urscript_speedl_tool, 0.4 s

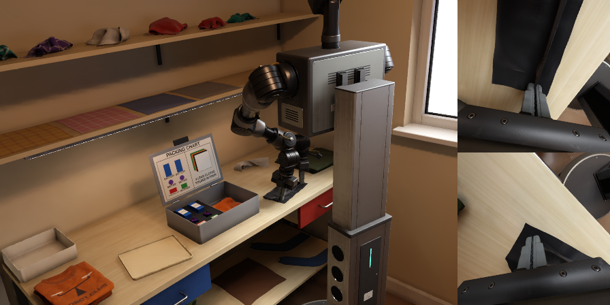R 298 944 1962, 0 100 0, 12 0 -99, 2. L 178 946 1806, -17 98 12, 80 21 -56, 2. Base. Camera 1746, -3 36 93, 100 7 0

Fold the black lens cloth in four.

speedl(in_tool([0.000, -0.002, 0.018, 0.00, 0.02, -0.01]), a=5) # right
rq_move(216) # right
speedl(in_tool([0.001, 0.003, 0.001, -0.01, 0.02, -0.01]), a=5) # left
rq_move(228) # left
set_base([0.000, 0.000, 0.000])
